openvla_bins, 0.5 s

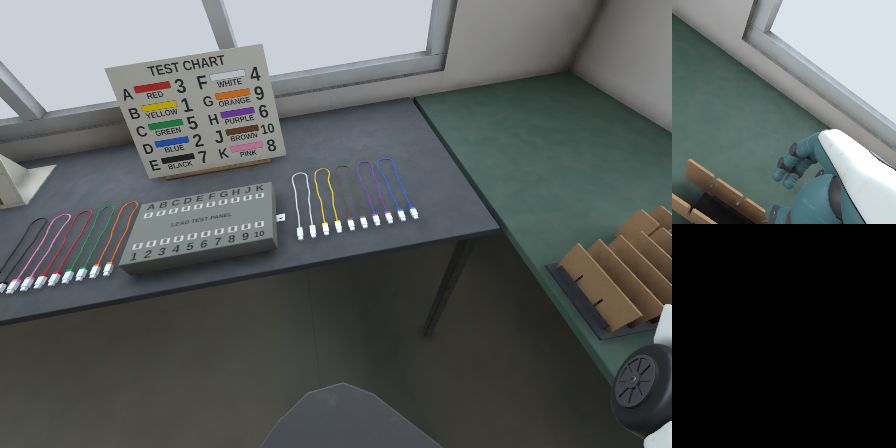R 642 10 434, 5 55 83, 97 -22 9, 22, tips 15 28 125, 24 65 125, 6 65 125, -10 40 66, -21 39 59. Base. Head 37 44. Camera 1321, -9 -64 -77

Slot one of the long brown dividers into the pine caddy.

126 138 144 111 140 133 58 128 128 127 128 128 128 128 128 128 128 128 128 128 128 128 128 128 128 128 128
